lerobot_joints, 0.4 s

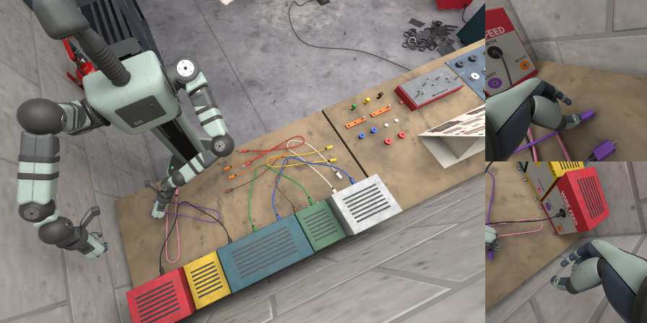R joints 147 -15 -31 100 -32 -36 -3, 492 -283 317, -40 -20 -89, 90 8 -42, 12, tips 12 22 104, 13 56 105, 5 37 63, -8 34 56. L joints 68 7 72 92 14 30 -50, 394 -192 52, -23 -50 -84, -87 48 -5, 12, tips 13 -22 105, 13 -57 105, 6 -36 62, -8 -34 55. Torso joints 794. Base. Camera 732 197 1092, -35 8 -93, 41 91 -8
{"right_j1.pos": 146.9, "right_j2.pos": -14.8, "right_j3.pos": -31.2, "right_j4.pos": 100.2, "right_j5.pos": -32.0, "right_j6.pos": -35.6, "right_j7.pos": -3.4, "right_grip.pos": 15, "right_thumb_x.pos": 12.3, "right_thumb_y.pos": 21.7, "right_thumb_z.pos": 104.4, "right_index_x.pos": 12.6, "right_index_y.pos": 56.4, "right_index_z.pos": 105.1, "right_middle_x.pos": 5.2, "right_middle_y.pos": 37.0, "right_middle_z.pos": 62.8, "right_ring_x.pos": -8.2, "right_ring_y.pos": 34.1, "right_ring_z.pos": 55.7, "left_j1.pos": 68.0, "left_j2.pos": 6.9, "left_j3.pos": 72.4, "left_j4.pos": 91.6, "left_j5.pos": 14.3, "left_j6.pos": 29.8, "left_j7.pos": -50.5, "left_grip.pos": 15, "left_thumb_x.pos": 13.0, "left_thumb_y.pos": -21.6, "left_thumb_z.pos": 104.9, "left_index_x.pos": 12.9, "left_index_y.pos": -56.8, "left_index_z.pos": 105.4, "left_middle_x.pos": 5.5, "left_middle_y.pos": -36.3, "left_middle_z.pos": 62.2, "left_ring_x.pos": -8.2, "left_ring_y.pos": -33.7, "left_ring_z.pos": 55.3, "t1.pos": 793.8, "forward.pos": 0.0, "left.pos": 0.0, "turn_left.pos": 0.0}

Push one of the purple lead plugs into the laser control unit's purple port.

{"right_j1.pos": 146.9, "right_j2.pos": -14.8, "right_j3.pos": -31.2, "right_j4.pos": 100.1, "right_j5.pos": -32.0, "right_j6.pos": -35.6, "right_j7.pos": -3.4, "right_grip.pos": 16, "right_thumb_x.pos": 12.1, "right_thumb_y.pos": 22.0, "right_thumb_z.pos": 104.4, "right_index_x.pos": 12.4, "right_index_y.pos": 56.7, "right_index_z.pos": 105.1, "right_middle_x.pos": 5.2, "right_middle_y.pos": 36.9, "right_middle_z.pos": 63.0, "right_ring_x.pos": -8.2, "right_ring_y.pos": 34.2, "right_ring_z.pos": 55.7, "left_j1.pos": 67.8, "left_j2.pos": 6.5, "left_j3.pos": 71.9, "left_j4.pos": 90.7, "left_j5.pos": 13.7, "left_j6.pos": 28.8, "left_j7.pos": -51.1, "left_grip.pos": 15, "left_thumb_x.pos": 13.0, "left_thumb_y.pos": -21.7, "left_thumb_z.pos": 104.9, "left_index_x.pos": 12.8, "left_index_y.pos": -57.2, "left_index_z.pos": 104.7, "left_middle_x.pos": 5.4, "left_middle_y.pos": -35.9, "left_middle_z.pos": 61.9, "left_ring_x.pos": -8.2, "left_ring_y.pos": -33.3, "left_ring_z.pos": 55.8, "t1.pos": 793.7, "forward.pos": 0.0, "left.pos": 0.0, "turn_left.pos": 0.0}
